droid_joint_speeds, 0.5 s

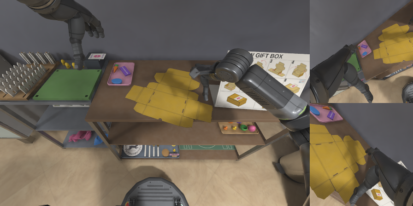R joints 60 46 -50 116 44 -86 44, 504 -194 1005, 9 -4 -99, 98 16 8, 96, tips 15 -36 106, 21 130 107, 4 130 108, -13 131 104, -31 124 85. L joints 105 44 -58 117 81 -111 67, 403 170 1220, 0 0 -100, -100 0 0, 96, tips 15 36 106, 21 -129 107, 4 -131 108, -13 -131 105, -31 -124 85. Torso joints 309. Base. Head 0 49. Camera 84 0 1395, 63 0 -77, 1 -100 0

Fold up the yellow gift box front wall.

[-0.06, -0.03, 0.08, -0.03, 0.14, -0.28, 0.21, 0.00, 0.000, 0.000, 0.000, 0.000, 0.000, 0.000, 0.000, 0.000, 0.000, 0.000, 0.000, 0.000, 0.000, 0.000, 0.000, 0.00, 0.00, 0.00, 0.00, 0.00, 0.00, 0.00, 0.00, 0.000, 0.000, 0.000, 0.000, 0.000, 0.000, 0.000, 0.000, 0.000, 0.000, 0.000, 0.000, 0.000, 0.000, 0.000, 0.000, 0.000, 0.000, 0.000, 0.00, 0.00]
